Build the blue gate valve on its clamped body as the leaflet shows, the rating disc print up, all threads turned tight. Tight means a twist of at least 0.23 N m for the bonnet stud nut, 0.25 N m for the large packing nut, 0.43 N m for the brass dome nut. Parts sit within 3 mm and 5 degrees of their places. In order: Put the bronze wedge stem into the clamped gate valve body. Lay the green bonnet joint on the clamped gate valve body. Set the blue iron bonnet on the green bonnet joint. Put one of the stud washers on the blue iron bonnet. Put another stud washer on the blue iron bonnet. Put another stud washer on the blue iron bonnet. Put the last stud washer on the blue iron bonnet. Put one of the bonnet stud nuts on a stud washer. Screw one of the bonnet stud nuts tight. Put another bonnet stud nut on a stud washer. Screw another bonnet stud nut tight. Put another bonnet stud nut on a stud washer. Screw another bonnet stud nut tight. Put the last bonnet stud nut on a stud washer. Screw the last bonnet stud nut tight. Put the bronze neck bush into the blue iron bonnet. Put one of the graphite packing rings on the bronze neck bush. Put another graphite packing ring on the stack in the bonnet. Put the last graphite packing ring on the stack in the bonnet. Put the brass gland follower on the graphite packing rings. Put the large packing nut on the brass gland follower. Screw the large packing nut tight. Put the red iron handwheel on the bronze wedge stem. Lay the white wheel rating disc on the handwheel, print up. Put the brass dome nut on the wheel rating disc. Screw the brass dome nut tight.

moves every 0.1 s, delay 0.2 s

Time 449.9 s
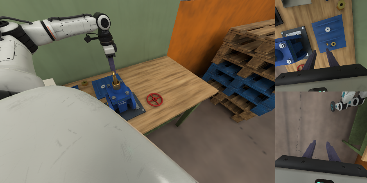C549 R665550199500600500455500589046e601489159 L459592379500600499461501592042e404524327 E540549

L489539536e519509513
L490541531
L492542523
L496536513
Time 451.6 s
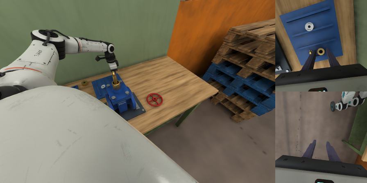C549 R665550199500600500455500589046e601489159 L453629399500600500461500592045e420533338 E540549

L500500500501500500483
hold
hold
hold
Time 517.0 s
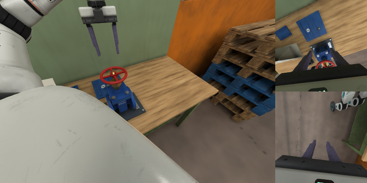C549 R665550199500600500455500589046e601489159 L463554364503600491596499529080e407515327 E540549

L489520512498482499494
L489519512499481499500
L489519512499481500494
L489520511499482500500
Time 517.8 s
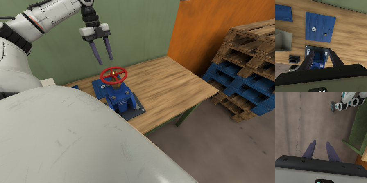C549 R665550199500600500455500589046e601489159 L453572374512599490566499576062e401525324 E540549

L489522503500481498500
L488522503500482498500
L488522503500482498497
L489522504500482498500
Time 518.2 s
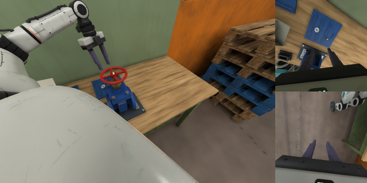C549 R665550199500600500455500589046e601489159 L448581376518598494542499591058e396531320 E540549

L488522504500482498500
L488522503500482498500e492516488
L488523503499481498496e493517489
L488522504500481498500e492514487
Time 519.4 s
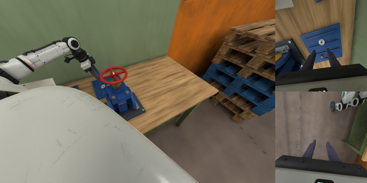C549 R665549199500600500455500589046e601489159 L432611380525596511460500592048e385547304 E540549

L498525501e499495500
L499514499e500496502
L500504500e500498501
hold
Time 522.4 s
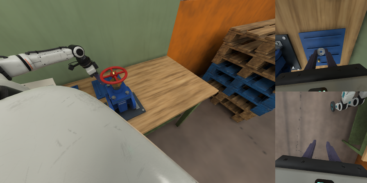C549 R665549199500600500455500589046e601489159 L434616380521597514445499584033e385540305 E540549

L534462492498500503500
L534462491498500503500
L532462490498500503500
L530461488497500503500
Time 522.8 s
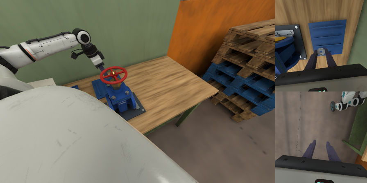C549 R665549199500600500455500589046e601489159 L446601377517598512445499584033e389537312 E540549

L526458486497500503500
L523456485498500503500
L520456484498500503500
L518455483497500503500e518477513
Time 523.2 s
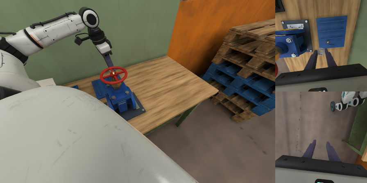C549 R665549199500600500455500589046e601489159 L461582372512599509445499583033e396531320 E540549

L517455481497501503500
L517456479498500503500
L516461473498500503500
L514465467498500503500
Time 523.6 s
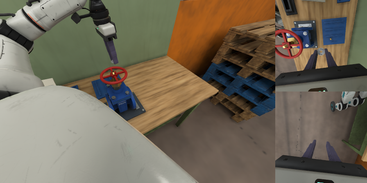C549 R665550199500600500455500589046e601489159 L470562364507600506445499584033e404522327 E540549

L511470460497500503500
L509476457497500503500e509478499
L508487457498500503500e505481497
L507499462498500503500e503489498
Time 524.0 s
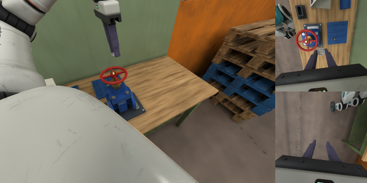C549 R665550199500600500455500589046e601489159 L476546350502600503445499583033e410514330 E540549

L504512478
L502519493
L500514499
L500505500
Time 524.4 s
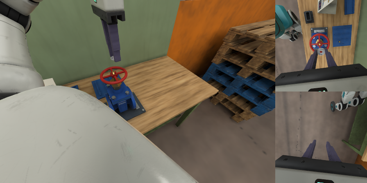C549 R665550199500600500455500589046e601489159 L479544336498600502445497584033e412509329 E540549

hold
hold
hold
hold
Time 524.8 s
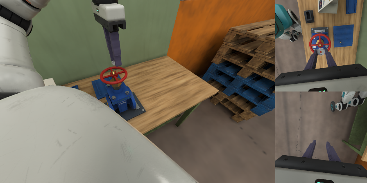C549 R665550199500600500455500589046e601489159 L479548335499600501445498584033e411511329 E540549

hold
L496504497
L492508494
L490511493499500501500
L491513493
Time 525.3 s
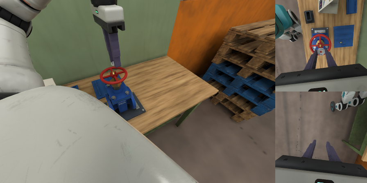C549 R665550199500600500455500589046e601489159 L478549334499600501445499584033e410511329 E540549

L494514496
L498513499
L500511500
L500508500
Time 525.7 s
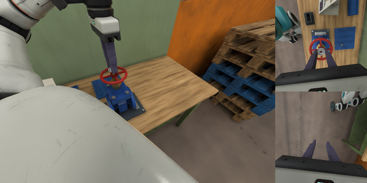C549 R665550199500600500455500589046e601489159 L475554332498600500445499583033e407515327 E540549

L500507500
L500506500
L500504500
hold
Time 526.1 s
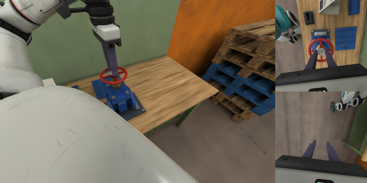C549 R665550199500600500455500589046e601489159 L474559332498600500445499584033e406517327 E540549

hold
hold
L500500500500500500513
hold
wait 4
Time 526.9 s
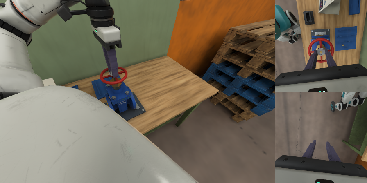C549 R665550199500600500455500589046e601489159 L474559332498600500445499584033e406518327 E540549

hold
hold
L500489500
L500479502500500500497
L497472513500499500500
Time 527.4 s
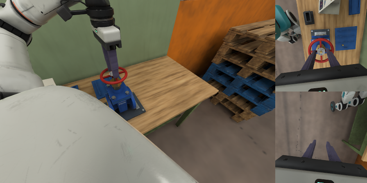C549 R665550199500600500455500589046e601489159 L474559332498600500445499584046e406518327 E540549

L492472526500497500500e502486497
L488482539500495500500e499487495
L486495548501495500494e498495497
L485511549501494500500e498504500
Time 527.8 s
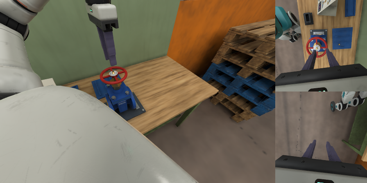C549 R665550199500600500455500589046e601489159 L472547340498600499443500582043e407513327 E540549

L486524546501494500497e497509501
L488536540501494500500
L490543534502494500497
L491546530502494500500
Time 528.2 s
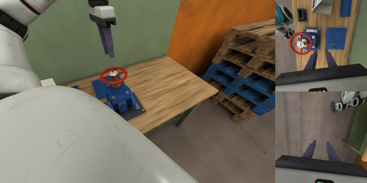C549 R665550199500600500455500589046e601489159 L466554360499600498436500577034e406514327 E540549

L492548527501494500500
L493550525501494500500
L493551522501495500500
L494551521501495499500
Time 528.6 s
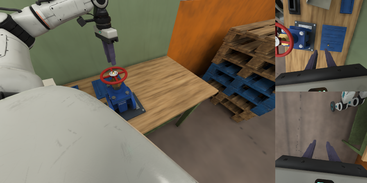C549 R665550199500600500455500589046e601489159 L462573372499600499429500570031e405520327 E540549

L494552520501494499497
L494552520501494499500
L495552519501495499500
L495550516501496500500
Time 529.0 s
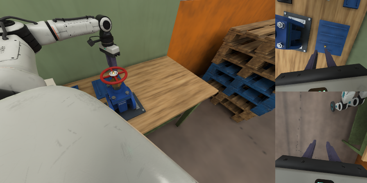C549 R665550199500600500455500589046e601489159 L459595381499600499423500564031e406524329 E540549

L496547513501497500500
L499539507501498499500
L500528502
L500515500
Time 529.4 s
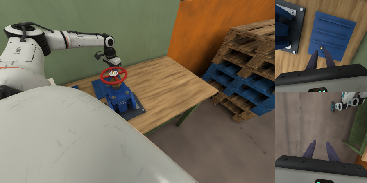C549 R665550199500600500455500589046e601489159 L457616388499600499420500560028e411527332 E540549

hold
hold
hold
hold
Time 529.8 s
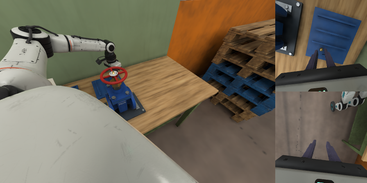C549 R665550199500600500455500589046e601489159 L457622388500600499420500560028e412529333 E540549

L500510500
L500520500501500501500
L500522500e503510503
L500518500
L500511500
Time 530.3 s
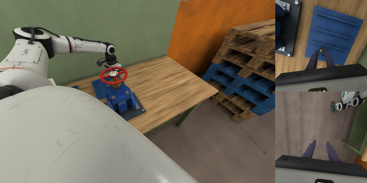C549 R665550199500600500455500589046e601489159 L457626388500600500420500560028e413530334 E540549

hold
hold
L500500500500500500483
hold
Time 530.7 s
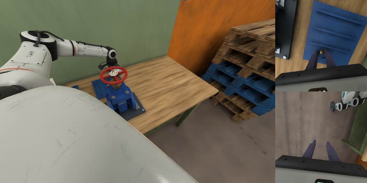C549 R665550199500600500455500589046e601489159 L457631388499600500420499560028e414533335 E540549

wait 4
L500500500500500500494
hold
hold
L500494500
L500486499500499500500
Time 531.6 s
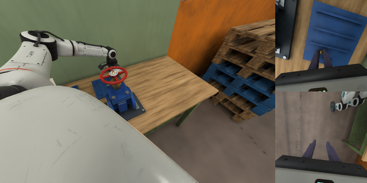C549 R665550199500600500455500589046e601489159 L457631388499600500420499560016e414533335 E540549

L501475497500497500500
L502465494500495500500
L503458488500491500500
L504454484499486500500
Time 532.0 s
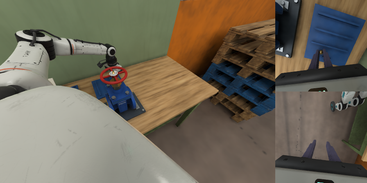C549 R665550199500600500455500589046e601489159 L457625388499600501418499558016e412531333 E540549

L506454481499483500500
L506455480499482500500
L506456480499482500500
L506456479499481500500
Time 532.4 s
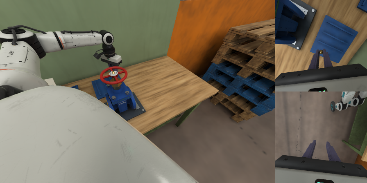C549 R665550199500600500455500589046e601489159 L459605381500600501409499541016e406529329 E540549

L507456479499481501500
L507456480499482500500e501489499
L507456480499482500500
L506456479499481500500
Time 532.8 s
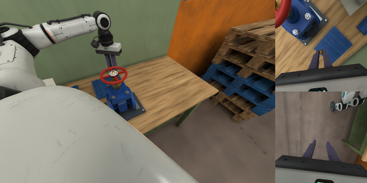C549 R665550199500600500455500589046e601489159 L461588374500600501402500518016e403528327 E540549

L506457478499481500500
L507458478499482500500
L508461474499482501500
L510464470499482501500
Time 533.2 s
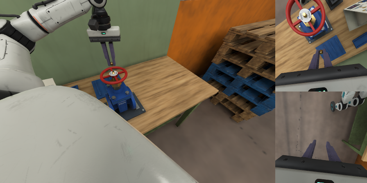C549 R665550199500600500455500589046e601489159 L465567364500600501401500486016e404523327 E540549

L510466467500482500500e505478498
L511468465499482500500e502472494
L511468464499481500500e503469492
L511471464499481500500e504472492
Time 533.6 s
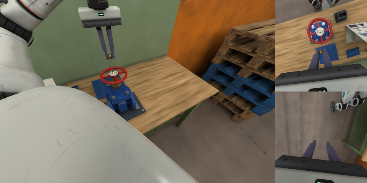C549 R665550199500600500455500589046e601489159 L469551351499600501408499460016e406516327 E540549

L510482467499483499500e504481494
L509494472499486499500
L505509484499491500500
L502517495
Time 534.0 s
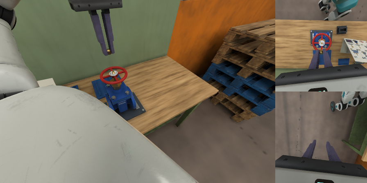C549 R665550199500600500455500589046e601489159 L473539336499600501422500437016e407505324 E540549

L501514500
hold
hold
hold
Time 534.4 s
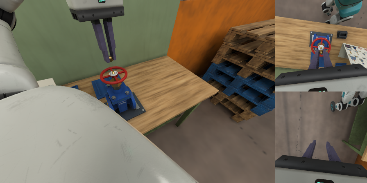C549 R665549199500600500455500589046e601489159 L475544332499600500428499431016e407506324 E540549

hold
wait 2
L499506500
L499513501
L499519501500500499500
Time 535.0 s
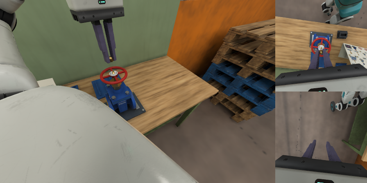C549 R665550199500600500455500589046e601489159 L475544332499600500428499431016e407506324 E540549

L500522501
L500520500
L500516500
L500511500
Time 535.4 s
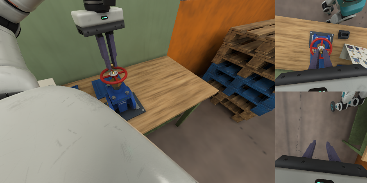C549 R665549199500600500455500589046e601489159 L474552332500600500428500431016e405511325 E540549

L500507500
hold
hold
L500500500500521500500
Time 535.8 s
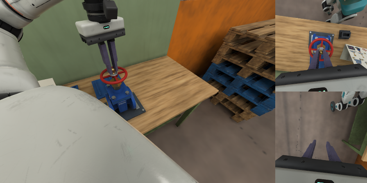C549 R665550199500600500455500589046e601489159 L474557332500600499428499431016e404514325 E540549

L500501500500543500500e501499500
L500501500500551500500
L501501500500551500500
L500501500500551499500
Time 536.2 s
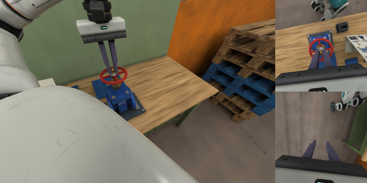C549 R665550199500600500455500589046e601489159 L474557332499600500406499465016e404514325 E540549

L500501500500551499500e499501499
L501501500500551500500
L501501500499551500500
L500501500499551500500
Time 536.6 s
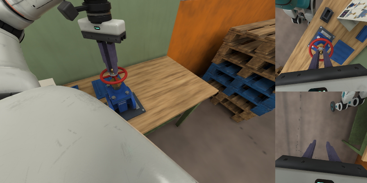C549 R665550199500600500455500589046e601489159 L474557332500600500408500540016e404515325 E540549

L500501500500551499500
L500501499500551499500
L500501499500551500500e500498499
L500500500499552500500
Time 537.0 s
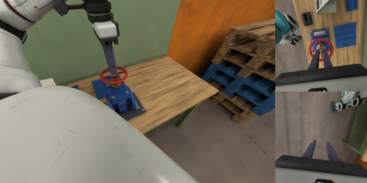C549 R665550199500600500455500589046e601489159 L474557332500600500462500593016e405516326 E540549

L500500500499552500500
L500500499499551500500
L500500499499551500500
L500500499499551500500
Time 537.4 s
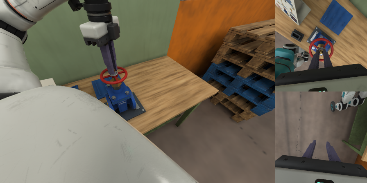C549 R665550199500600500455500589046e601489159 L475557332500600500538500593016e405516326 E540549

L500500499499551500500e500500500
L500500500499551500500
L500500500499551500500
L500500500499551500500
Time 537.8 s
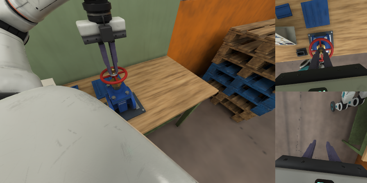C549 R665549199500600500455500589046e601489159 L474557332500600500591500540016e405516326 E540549

L499500500499551500500
L499501500499551500500e499499499
L500500500499551500500
L500500500499551500500
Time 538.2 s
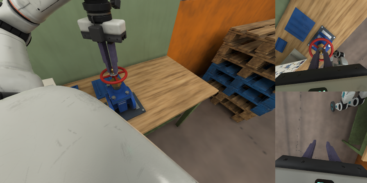C549 R665549199500600500455500589046e601489159 L474557332500600500594500465016e405518327 E540549

L500501500500548500510
L499501500500530500500
L500500500499511500500
hold
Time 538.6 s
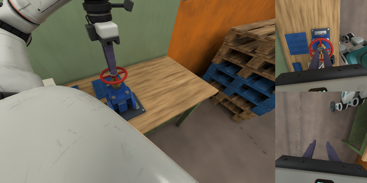C549 R665550199500600500455500589046e601489159 L474557332499600500553500415016e405518327 E540549

L500500500
hold
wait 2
L500500500501477500500
L500500500501455500500
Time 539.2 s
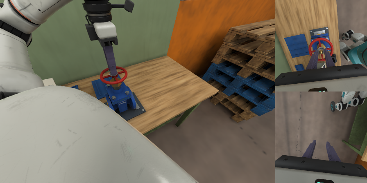C549 R665549199500600500455500589046e601489159 L474557332499600499545500411026e405518327 E540549

L500500500500447500500e498497498
L500500500500447500500
L501500500500447500500
L501500500500446500500
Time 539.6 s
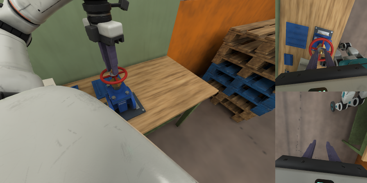C549 R665550199500600500455500589046e601489159 L474557332500600500584500446026e405518327 E540549

L500500500500446500500
L500500500500447501500e499497499
L500500500500447501500
L500500500500446500500
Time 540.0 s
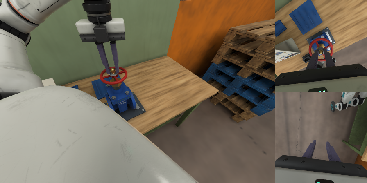C549 R665550199500600500455500589046e601489159 L474557332500600500599500513026e405518327 E540549

L500500500500446500500e499497498
L500500500500447501500
L500500500500447501500
L500500500500446500500
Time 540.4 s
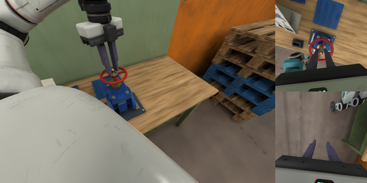C549 R665550199500600500455500589046e601489159 L474557332500600499551501586026e405517326 E540549

L500500500501446500500
L500500500500447500500e499496498
L500500500500447500500
L500500500500446500500
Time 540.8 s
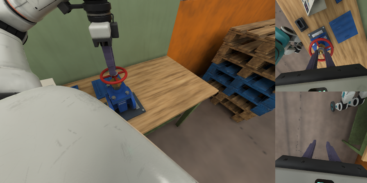C549 R665549199500600500455500589046e601489159 L474557332500600500473500596026e405516326 E540549

L500500500500446500500
L500500500500447500500e500496498
L500500500500447500500
L500500500500447500500
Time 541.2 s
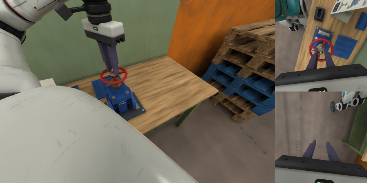C549 R665550199500600500455500589046e601489159 L474557332500600500412500547026e404515325 E540549

L500500500500447500500
L500500500500446500500
L500500500500446500500e499496498
L500500500500450500500
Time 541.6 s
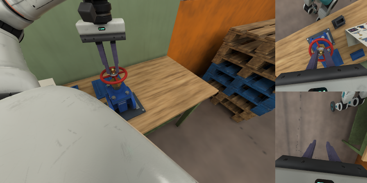C549 R665549199500600500455500589046e601489159 L474557332500600500405500470026e404514325 E540549

L500500500500469500500
L500500500500489500500
hold
L500500500500500500486
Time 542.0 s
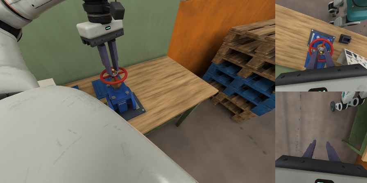C549 R665550199500600500455500589046e601489159 L474557332500600500444500417026e404513324 E540549

hold
hold
hold
hold
